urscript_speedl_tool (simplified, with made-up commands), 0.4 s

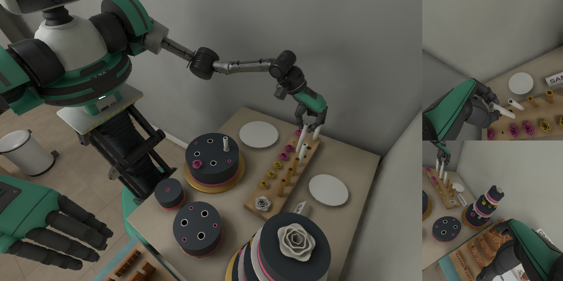R -252 304 127, 0 100 -1, 97 0 -24, 96, tips 15 -12 123, 21 106 124, 4 106 125, -13 107 122, -28 104 102. L 257 486 502, 0 100 1, -91 0 41, 9, tips 15 -32 125, 24 -56 126, 6 -56 125, -10 -40 65, -21 -39 59. Base. Camera 678, -8 71 70, 99 11 0

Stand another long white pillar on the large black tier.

right: speedl(in_tool([0.000, 0.000, 0.000, 0.00, 0.00, 0.00]), a=5)
right: rq_move(0)
right: set_thumb([0.000, 0.000, 0.000])
right: set_index([0.000, 0.000, 0.000])
right: set_middle([0.000, 0.000, 0.000])
right: set_ring([0.000, 0.000, 0.000])
right: set_little([0.000, 0.000, 0.000])
left: speedl(in_tool([0.122, 0.183, -0.052, 0.00, 0.00, 0.16]), a=5)
left: rq_move(255)
left: set_thumb([0.001, -0.011, -0.003])
left: set_index([-0.001, 0.010, -0.003])
left: set_middle([0.000, 0.007, -0.003])
left: set_ring([0.000, 0.000, -0.006])
left: set_little([0.002, -0.003, -0.005])
set_base([0.000, 0.000, 0.000])
